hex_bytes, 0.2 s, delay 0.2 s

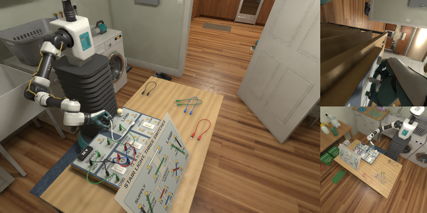R -256 775 683, 82 54 -16, 15 5 99, 4, tips 16 34 105, 18 61 108, 7 45 63, -11 42 56, -22 41 52. Base. Camera 830, 2 67 74, 100 -3 0

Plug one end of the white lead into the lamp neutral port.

7C27F97D0800800800EEC80B7F680D7F38058028007F98487FA807813808801817800800800
